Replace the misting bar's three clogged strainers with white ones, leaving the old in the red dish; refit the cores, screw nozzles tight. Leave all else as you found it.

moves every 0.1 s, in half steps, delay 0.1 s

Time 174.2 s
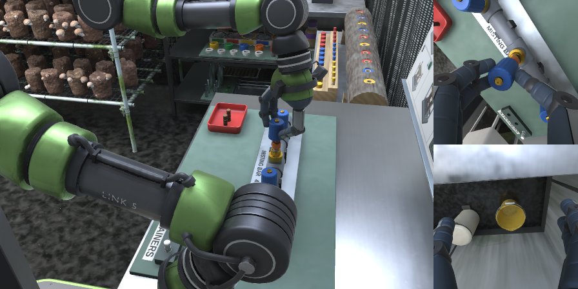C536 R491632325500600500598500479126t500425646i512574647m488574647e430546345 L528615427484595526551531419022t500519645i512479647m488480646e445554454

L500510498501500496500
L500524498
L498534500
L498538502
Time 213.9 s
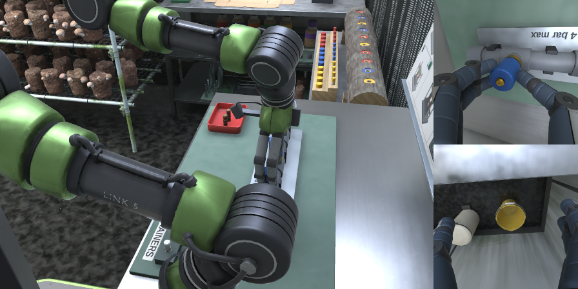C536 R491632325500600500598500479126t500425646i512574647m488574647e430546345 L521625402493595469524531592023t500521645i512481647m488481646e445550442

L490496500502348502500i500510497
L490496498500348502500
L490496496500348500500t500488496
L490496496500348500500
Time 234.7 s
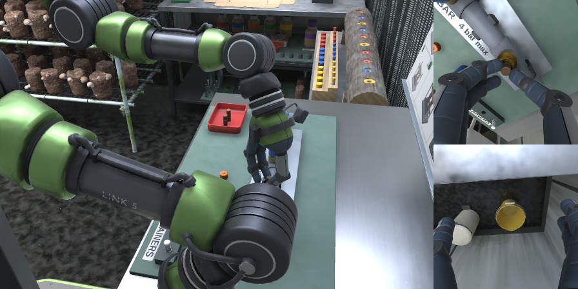C536 R491632325500600500598500479126t500425646i512574647m488574647e430546345 L520626400497600505552505415007t500512646i512488647m488488647e433562450

hold
Li500506498m500503499
Lt500496499
Lm500501500
hold
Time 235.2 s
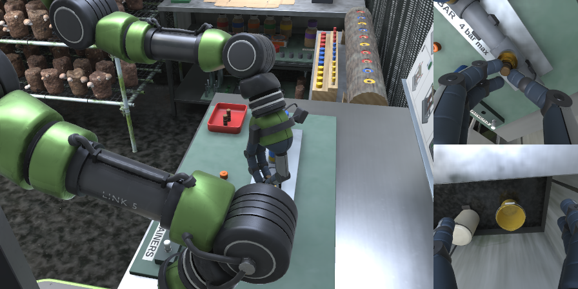C536 R491632325500600500598500479126t500425646i512574647m488574647e430546345 L520626400497600505553505415003t500510645i512488647m488492645e433562450

L498492502
L498480502
L498468502
L498460502
L496460513
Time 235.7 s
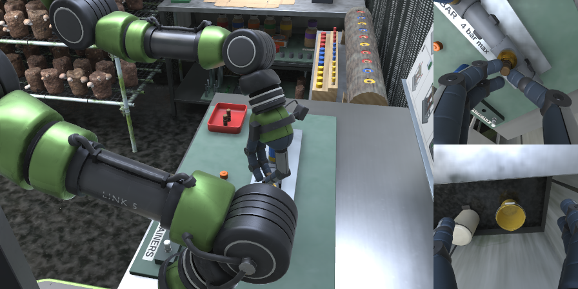C536 R491632325500600500598500479126t500425646i512574647m488574647e430546345 L520624400497600504553505415003t500510645i512488647m488492645e433562450

L493468531
L487480561
L482488590
L478494612
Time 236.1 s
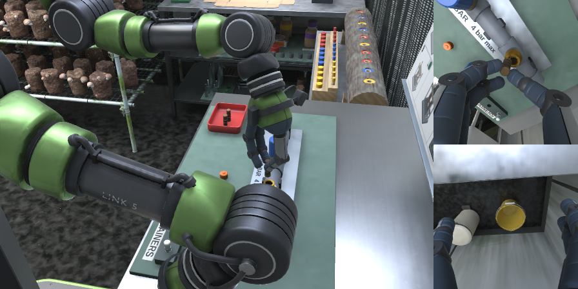C536 R491632325500600500598500479126t500425646i512574647m488574647e430546345 L519618405497600504553505415003t500510645i512488647m488492645e431564452

L476496624
L475498630
L475498630
L475498630
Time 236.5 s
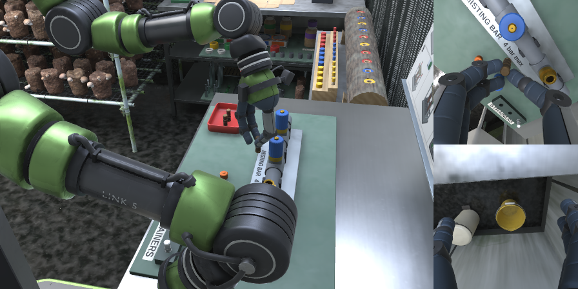C536 R491632325500600500598500479126t500425646i512574647m488574647e430546345 L516617424497600504553505415003t500510645i512488647m488492645e425570462

L476498628
L476498628
L476500628
L476500628
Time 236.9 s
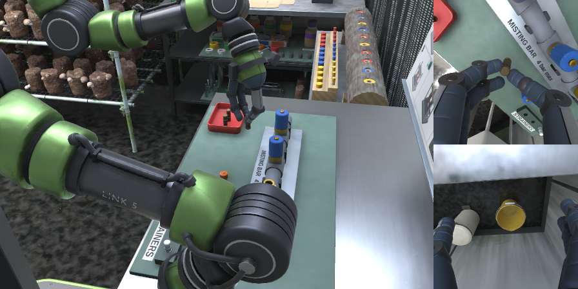C536 R491632325500600500598500479126t500425646i512574647m488574647e430546345 L512617446497600504553505415003t500510645i512488647m488492645e418573470

L476500628
L476498628
L475500630
L478504628
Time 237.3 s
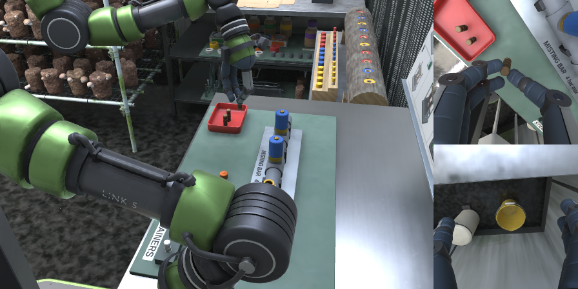C536 R491632325500600500598500479126t500425646i512574647m488574647e430546345 L509618465497600504553505415003t500510645i512488647m488492645e415575476

L476514626
L479530610t500497499i500507497
L483548588
L488554559
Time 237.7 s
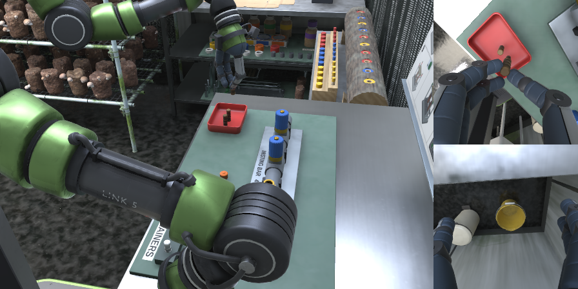C536 R491632325500600500598500479126t500425646i512574647m488574647e430546345 L504620490497600504553505415003t500510645i512488647m488492645e413575481

L493550531
L496534511
hold
hold
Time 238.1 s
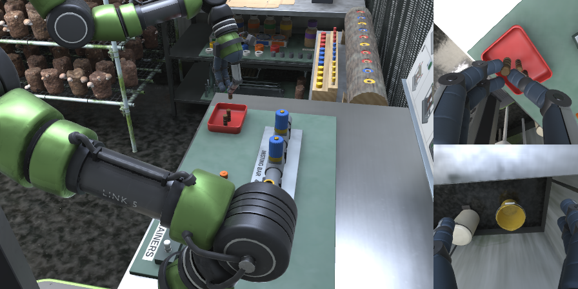C536 R491632325500600500598500479126t500425646i512574647m488574647e430546345 L503628497497600504553505415003t500510645i512488646m488492645e413575483

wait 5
L498498498
hold
hold
hold
L500510502
